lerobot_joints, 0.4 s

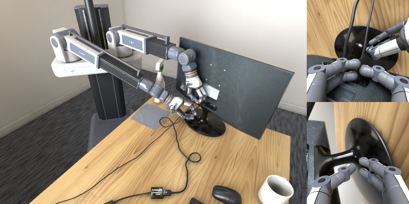R joints -49 73 256 39 -14 134, 581 504 41, 46 76 -47, -19 -43 -88, 5, tips 0 -12 146, 12 10 147, -12 9 147. L joints 32 90 127 -3 -67 -8, 586 519 130, 30 24 -92, -86 -34 -37, 0, tips 0 11 129, 12 -4 130, -12 -7 130. Torso joints 596. Camera 1268 141 680, -79 16 -59, 20 98 -1
{"right_j1.pos": -49.3, "right_j2.pos": 72.6, "right_j3.pos": 255.9, "right_j4.pos": 38.5, "right_j5.pos": -13.6, "right_j6.pos": 134.2, "right_grip.pos": 4, "right_thumb_x.pos": 0.0, "right_thumb_y.pos": -12.1, "right_thumb_z.pos": 145.5, "right_index_x.pos": 11.5, "right_index_y.pos": 10.3, "right_index_z.pos": 146.9, "right_middle_x.pos": -11.5, "right_middle_y.pos": 9.2, "right_middle_z.pos": 146.6, "left_j1.pos": 32.1, "left_j2.pos": 89.9, "left_j3.pos": 126.9, "left_j4.pos": -2.8, "left_j5.pos": -67.2, "left_j6.pos": -8.4, "left_grip.pos": 0, "left_thumb_x.pos": 0.0, "left_thumb_y.pos": 11.4, "left_thumb_z.pos": 129.3, "left_index_x.pos": 11.5, "left_index_y.pos": -3.9, "left_index_z.pos": 129.9, "left_middle_x.pos": -11.5, "left_middle_y.pos": -7.4, "left_middle_z.pos": 129.9, "t1.pos": 596.1}

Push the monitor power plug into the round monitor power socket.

{"right_j1.pos": -49.3, "right_j2.pos": 71.4, "right_j3.pos": 259.8, "right_j4.pos": 42.7, "right_j5.pos": -12.9, "right_j6.pos": 129.3, "right_grip.pos": 23, "right_thumb_x.pos": 0.0, "right_thumb_y.pos": -12.2, "right_thumb_z.pos": 145.7, "right_index_x.pos": 11.5, "right_index_y.pos": 22.7, "right_index_z.pos": 149.4, "right_middle_x.pos": -11.5, "right_middle_y.pos": 47.2, "right_middle_z.pos": 150.6, "left_j1.pos": 32.7, "left_j2.pos": 89.9, "left_j3.pos": 128.8, "left_j4.pos": -2.7, "left_j5.pos": -67.2, "left_j6.pos": -9.2, "left_grip.pos": 0, "left_thumb_x.pos": 0.0, "left_thumb_y.pos": -0.6, "left_thumb_z.pos": 122.2, "left_index_x.pos": 11.5, "left_index_y.pos": 5.2, "left_index_z.pos": 124.8, "left_middle_x.pos": -11.5, "left_middle_y.pos": 0.4, "left_middle_z.pos": 124.9, "t1.pos": 595.0}
